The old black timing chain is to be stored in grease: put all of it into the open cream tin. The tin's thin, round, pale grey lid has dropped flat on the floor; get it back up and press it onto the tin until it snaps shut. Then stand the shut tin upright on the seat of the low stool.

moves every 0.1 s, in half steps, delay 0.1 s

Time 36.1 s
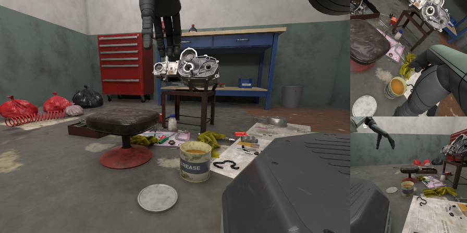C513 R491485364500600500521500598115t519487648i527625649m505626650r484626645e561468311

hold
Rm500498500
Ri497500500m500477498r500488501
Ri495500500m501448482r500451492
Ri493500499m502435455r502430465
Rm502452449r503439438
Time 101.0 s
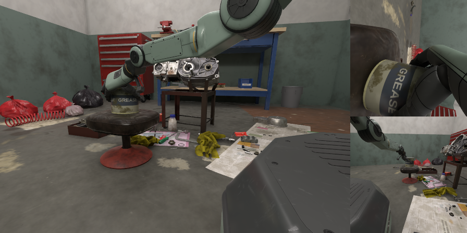C513 R443526440498562579400500497113t523485646i529616651m507618651r485616646e540469345

R500504498
R500508498
R500512498
R502514498
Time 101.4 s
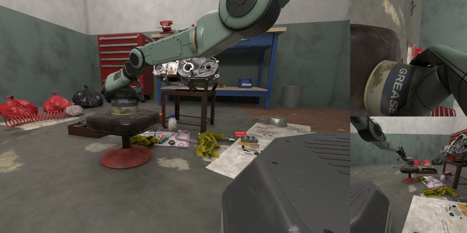C513 R443527439498561579400501497113t520485646i528617651m506618651r485618646e539468345

R502496498
hold
R500496500
Rt496517502i498477502m500481500r500495501
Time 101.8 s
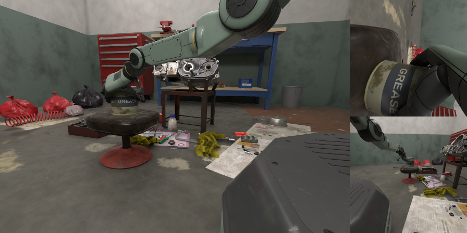C513 R443527439498562579400501497113t520486646i528617650m506619650r485618646e539469345

hold
hold
R500496498500500500500
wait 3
R500498500t497510502i499485502m500488500r500497501
Rt499503500i500497500m500497500r500499500
Rt500499500i500501500m500501500r500501500
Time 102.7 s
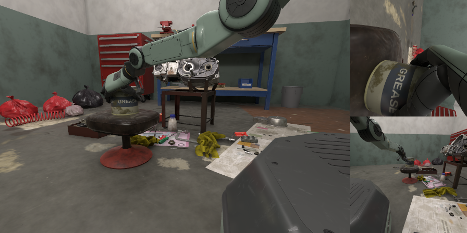C513 R443526439498561579400501497115t522485646i528618650m506619651r485619646e539469345

hold
Rt499500500i500501500m500501500r500501500
Rt499501500i500501500m500501500r500501500
Rt499499500i500500501m500504500r500504500
Rt499497499i499507498m500509498r500507499
Rt498495498i499510496m500511496r499512497
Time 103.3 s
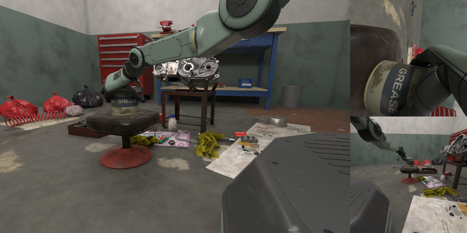C513 R443526439498561579400501497115t522481645i528621650m506623651r485622645e539469345

Rt498495496i499508495m500512493r499513495
Rt497493494i499513492m500511493r499510495
Rt499490491i500516489m500510492r500507494
Rt498487490i500512491m499510492r500506494
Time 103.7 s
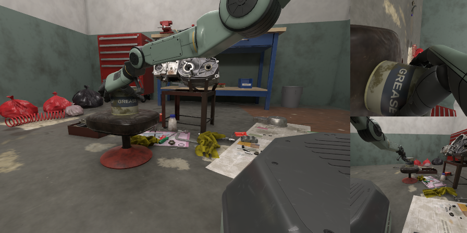C513 R443526439498561579400501497115t520472640i527633644m506638643r484636640e540469345

Rt497490491i500509494r500508494
Rt497492493m500503498r500507495
R500498502i500502499
hold
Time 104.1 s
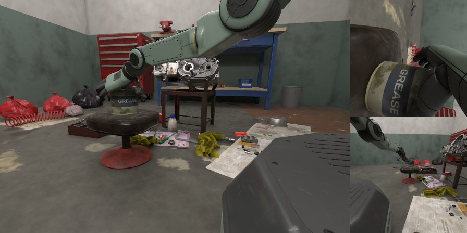C513 R443526439498561579400501497115t518459629i527644636m505645637r484645633e540469345

Rt498499499
hold
R500498498
R500492492t499499499
R501486482500498502500
R501476472t500501500
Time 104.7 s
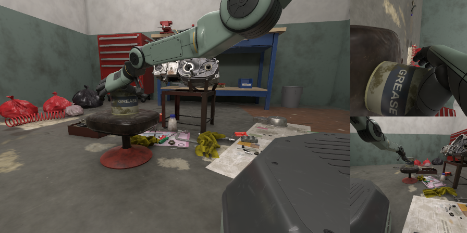C513 R443525438498561579400500497115t517457628i527644636m505645637r484646632e541471343

R503468462t502507506
R500456455t502508508
R501450449t502507507
R501446449
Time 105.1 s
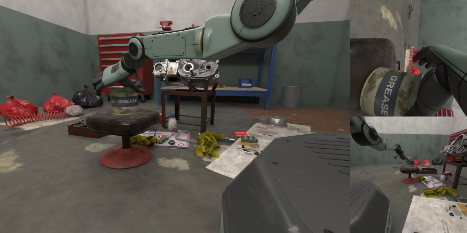C513 R443517429496561579400500496115t518464634i527644636m505645637r484646632e545477336

R501446453
R501452462t500501500
R502462470t500501500
R500472478
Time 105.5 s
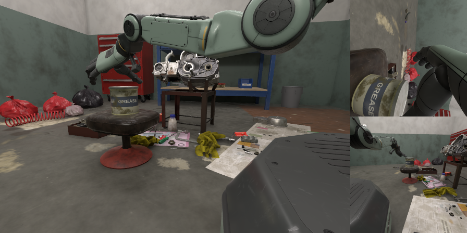C513 R444506419496561579400500496115t519466636i527644636m506645637r484646632e547480331

R501480486
hold
R500498498
hold
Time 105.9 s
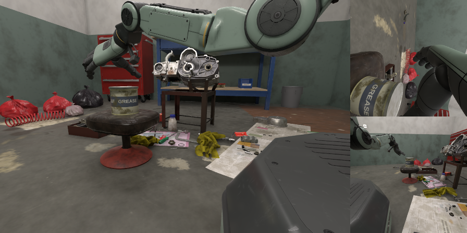C513 R444503417497561579400500496115t519467636i527644636m506645637r484646632e547480331

hold
hold
hold
hold
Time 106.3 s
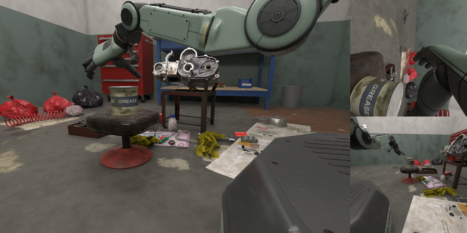C513 R444503417497561579400500496115t519468636i527644636m506645637r484646632e547480331

hold
hold
hold
hold
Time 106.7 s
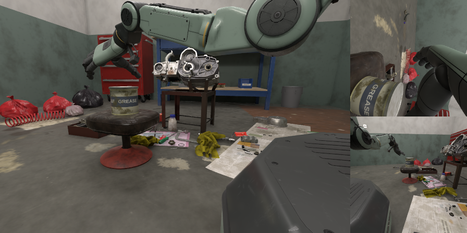C513 R444503417497561579400500496115t519468636i527644636m506645637r484646632e547480331

done
